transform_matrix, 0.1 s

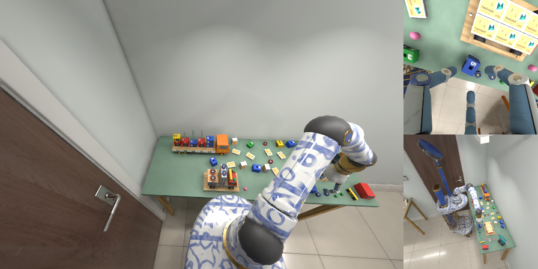R 332 -446 99, 0 -1 -100, -18 -98 1, 61, tips 0 -38 146, 34 19 146, -33 19 146. Base. Camera 18 156 798, 66 4 -75, 6 -100 0
matrix: 0.983 -0.184 0.003 0.332 -0.184 -0.983 -0.011 -0.446 0.006 0.011 -1.000 0.099; gripper: 0.061; thumb: 0.000 -0.038 0.146; index: 0.034 0.019 0.146; middle: -0.033 0.019 0.146
base: 0.000 0.000 0.000

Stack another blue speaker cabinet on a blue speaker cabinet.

matrix: 0.983 -0.185 0.003 0.334 -0.185 -0.983 -0.002 -0.443 0.003 0.002 -1.000 0.078; middle: -0.034 0.020 0.146
